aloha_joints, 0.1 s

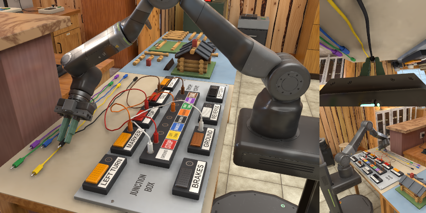R joints -12 62 58 57 62 72, 672 267 44, 0 76 -65, -100 -1 -1, 13. Torso joints 369. Base. Camera 181 868 532, 26 -85 -46, -95 -30 0
[-0.215, 1.090, 1.010, 1.000, 1.082, 1.254, 0.12, 0.369, 0.000, 0.000, 0.000]

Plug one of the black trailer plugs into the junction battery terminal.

[-0.233, 0.978, 1.065, 0.877, 1.073, 1.344, 0.00, 0.369, 0.000, 0.000, 0.000]
